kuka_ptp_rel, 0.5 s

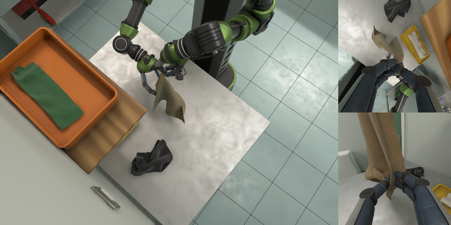R joints -15 -3 71 83 -83 -14, 443 86 1003, 49 85 -20, 87 -50 0, 0, tips 0 -8 148, 12 7 147, -12 6 148. L joints -3 -11 143 32 -86 151, 417 123 1209, 17 -17 -97, 70 -67 24, 0, tips 0 6 145, 12 -4 148, -12 -3 147. Torso joints 842. Base. Camera 729 413 2141, -21 -19 -96, -66 75 0

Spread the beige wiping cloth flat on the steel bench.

R: PTP_REL {A1 -0.10, A2 1.53, A3 -4.76, A4 0.47, A5 0.46, A6 -3.23}
